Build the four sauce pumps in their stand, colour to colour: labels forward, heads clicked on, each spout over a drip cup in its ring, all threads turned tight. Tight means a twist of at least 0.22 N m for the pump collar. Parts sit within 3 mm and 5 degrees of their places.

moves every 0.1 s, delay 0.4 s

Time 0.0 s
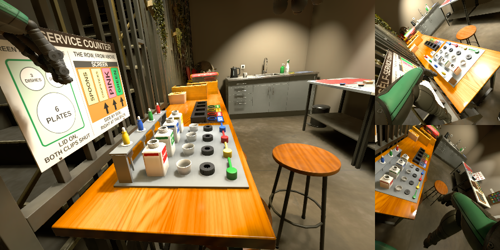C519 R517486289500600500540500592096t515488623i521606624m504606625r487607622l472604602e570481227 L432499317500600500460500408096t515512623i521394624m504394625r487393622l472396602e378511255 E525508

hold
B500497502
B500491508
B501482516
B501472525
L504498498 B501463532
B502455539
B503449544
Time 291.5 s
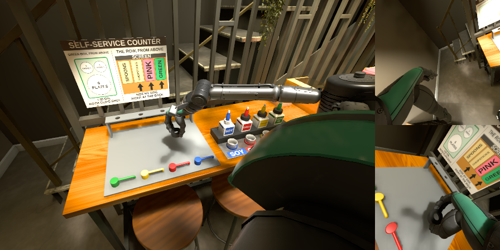C536 R489599379500600500423499563034t515521624i524570625m506571625r490542556l478542551e584536324 L373498219501600500571500430096t515512623i521394624m504394625r487393622l472396602e417502142 E455536

R547483520500485500500
R547485521499485500500
R546487521499485500500
R544490520500485500500
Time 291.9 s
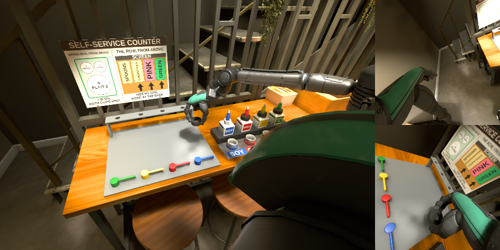C536 R507592387500600500412500547034t515521624i524570625m506571625r490542556l478542551e588532319 L373498219501600500571500430096t515512623i521394624m504394625r487393622l472396602e417502142 E455536

R541493518500487500500
R530499513500491499500
R518504508500495499500
R508504504
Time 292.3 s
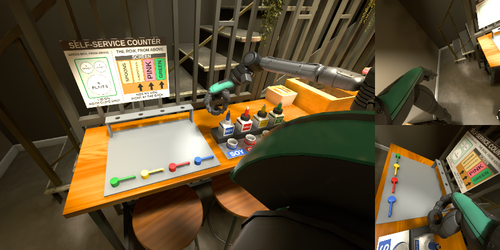C536 R527586397499600500404499527034t515521624i524570625m506571625r490542556l478542551e589532319 L373498219501600500571500430096t515512623i521394624m504394625r487393622l472396602e417502142 E455536

R502502501
hold
R500500500
R500501500
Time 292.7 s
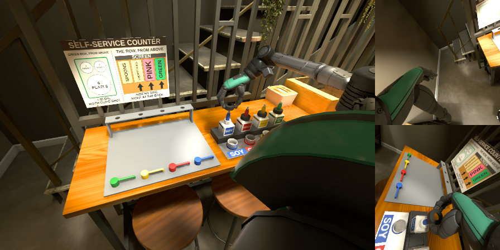C536 R541585402499600500401499513034t515521624i524570625m506571625r490542556l478542551e585535322 L373498219500600500571500430096t515512623i521394624m504394625r487393622l472396602e417502142 E455536

R500507500
R500514500
R500521500
R500525500
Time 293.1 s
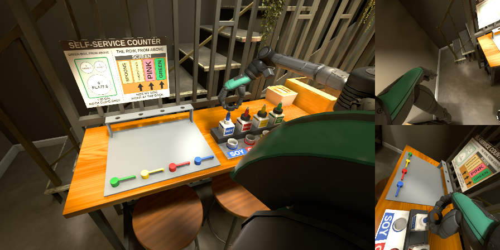C536 R541585403499600500401499513034t515521624i524570625m506571625r490542556l478542551e585535323 L373498219501600500571500430096t515512623i521394624m504394625r487393622l472396602e417502142 E455536

R500524500
R499520500m499494499
R499514499
R500509499501502500500
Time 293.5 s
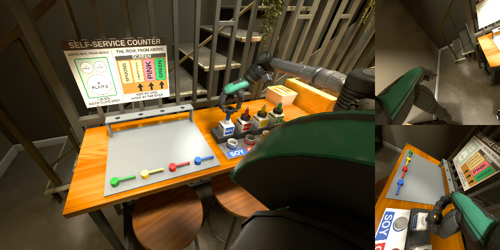C536 R541591403499600500401499513034t515521624i524570625m506571625r490542556l478542551e585536323 L373498219501600500571500430096t515512623i521394624m504394625r487393622l472396602e417502142 E455536

R500504500501515500500
R500501500500528500500e517490482
R501499500501536499500
R501500500501540499500
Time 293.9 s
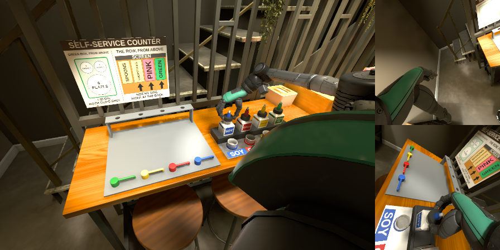C536 R541600403499600500401499513034t515521624i524570625m506571626r490542556l478542551e584537324 L373498219501600500571500430096t515512623i521394624m504394625r487393622l472396602e417502142 E455536

R501500500501540500500
R500499500501536500500e502476492
R499500500500533500500
R499500500500531500500
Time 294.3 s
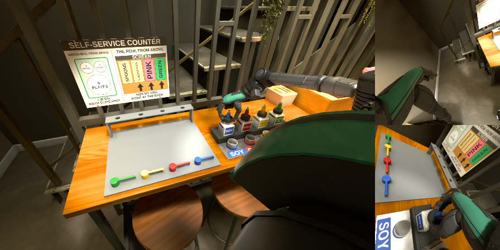C536 R541601403500600501411500546034t515521624i524570625m506571626r490542556l478542551e590533318 L373498219501600500571500430096t515512623i521394624m504394625r487393622l472396602e417502142 E455536

R500499500500532500500
R500499500500533500500e493491505
R500500501501534500500
R500500501501539500500
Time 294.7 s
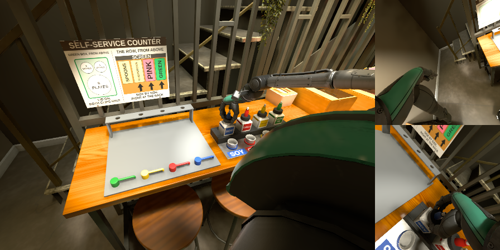C536 R541601403501600501448500585034t515521624i524570625m506571626r490542556l478542551e592523313 L373498219500600500571500430096t515512623i521394624m504394625r487393622l472396602e417502142 E455536

R500499501501548500500
R501499500501550500500t501508499i500495499m500497499
R501500500500544500500t500501500i500499500m500499500
R500500500500526500500t500499500i500501500m500501500
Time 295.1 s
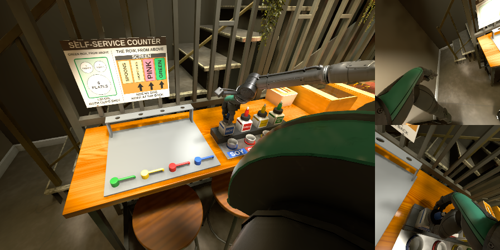C536 R541601403501600500499500600034t515521624i524570625m506571626r490542556l478542551e589521316 L373498219501600500571500430096t515512623i521394624m504394625r487393622l472396602e417502142 E455536

R500500500499496500500t500499500i500502500m500502500
R500499499499470500500t501499500i500503500m500502500
R500499498499454500500t501498500i500503500m500503500
R500499498499451500500t500495500i500505500m500505500r500498502l500499501
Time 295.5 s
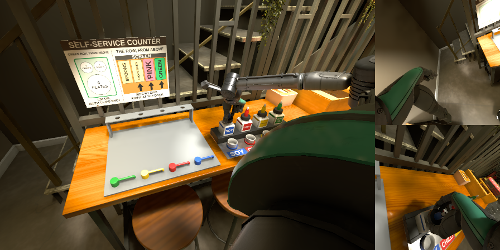C536 R542601403501600501556499583036t514520625i524570625m506571626r490542556l478542551e585530322 L373498219500600500571500430096t515512623i521394624m504394625r487393622l472396602e417502142 E455536

R500500499499457500500t500497500m500504499r500499504l501498505
R500500501500464501500t500499500i500503500l500499504
R501500501500467501500r500499506l500499502
R501499501500468501500m501500500l501498503
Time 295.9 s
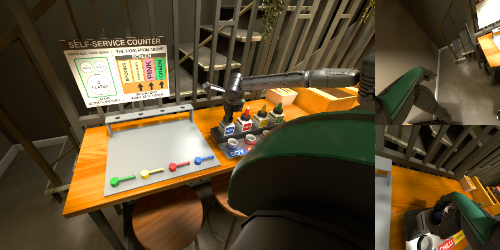C536 R541601403501600500527500596040t515518625i524573625m506574626r490542556l478542551e587524318 L373498219501600500571500430096t515512623i521394624m504394625r487393622l472396602e417502142 E455536

R501499501500469501500r500499505
R501499500500470500500r500500502e509527499
R500500500500468500500r500500502l500500502
R498500500500463500500
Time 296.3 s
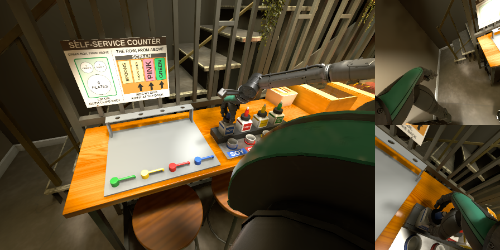C536 R541601403501600500471500596047t515515625i524577625m506578625r490541561l478540555e589518314 L373498219501600500571500430096t515512623i521394624m504394625r487393622l472396602e417502142 E455536

R499501500499460500500t500501500i500499500l500501502
R498499500500460501500t500506500i500495500m500495500
R499499500500462501500
R500500500500482500500t500505500i500495500m500495500
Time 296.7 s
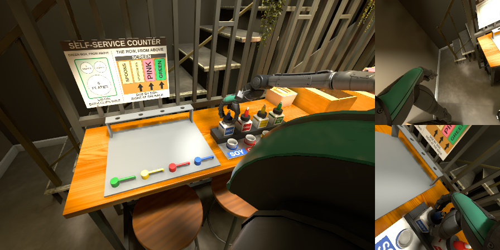C536 R541601403500600501432500573047t515516625i524577625m507578625r490540565l479538558e592527314 L373498219500600500571500430096t515512623i521394624m504394625r487393622l472396602e417502142 E455536

R500500500500511499500t500499500i500495500m500495500
R501500499500532499500i500495500m500499500
R502500499500541499500t500501500i499500500
R501500500501543500500t501509498i499499499m500498499r500500499l500500499
